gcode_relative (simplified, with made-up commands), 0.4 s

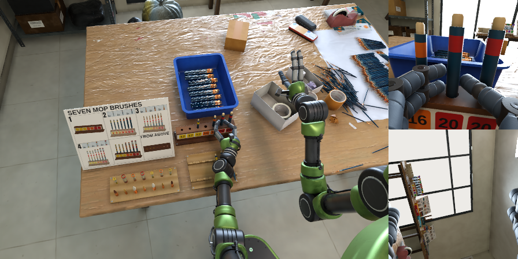R 598 -462 1159, 88 -41 26, -23 11 97, 126, tips 0 -75 146, 12 74 147, -12 74 147. L 658 -227 858, 94 -33 0, -33 -94 -2, 16, tips 0 17 145, 12 -17 145, -12 -17 147. Base. Camera 195 296 1912, 41 -32 -85, -57 -82 3

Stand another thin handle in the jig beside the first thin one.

T2 G91 G1 X-25.7 Y13.4 Z5.8 A0.0 B2.1 C-1.0 S19.1
T2 M100 (thumb) 0.0 2.6 0.2
T2 M100 (middle) 0.0 -1.6 0.2
